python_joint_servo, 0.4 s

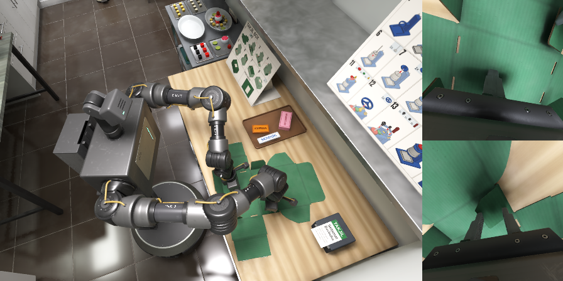R joints 98 9 -115 60 -71 23 -29, 638 -146 40, -2 8 -100, -14 -99 -7, 42. L joints 104 -12 -118 93 -62 -3 26, 502 -56 17, 27 -2 -96, 19 -98 7, 0. Torso joints 694. Base. Camera 489 -530 1183, -9 53 -84, 100 2 -9
right.servo_j([1.716, 0.161, -2.002, 1.044, -1.235, 0.395, -0.511])
right.gripper.move(0.042)
left.servo_j([1.813, -0.212, -2.057, 1.615, -1.075, -0.058, 0.450])
left.gripper.move(0.000)
torso.move(0.694)
base.move(0.000, 0.000, 0.000)

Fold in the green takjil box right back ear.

right.servo_j([1.796, 0.116, -2.113, 0.960, -1.288, 0.532, 0.132])
right.gripper.move(0.110)
left.servo_j([1.786, -0.217, -2.077, 1.589, -1.060, -0.062, 0.429])
base.move(0.000, 0.000, 0.001)
